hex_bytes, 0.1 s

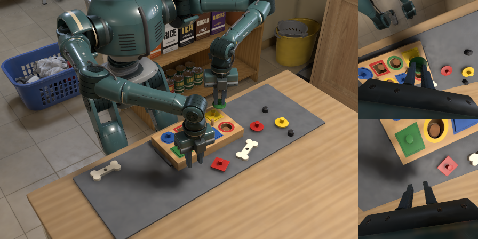R 30 981 953, 0 100 1, 90 -1 43, 27. L 124 960 1225, 0 100 0, 100 0 4, 15. Base. Camera 1073, -1 65 76, 100 2 0

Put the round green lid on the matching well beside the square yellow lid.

8007FD83B800800800C1F78A70E81E800800800EF3800800800
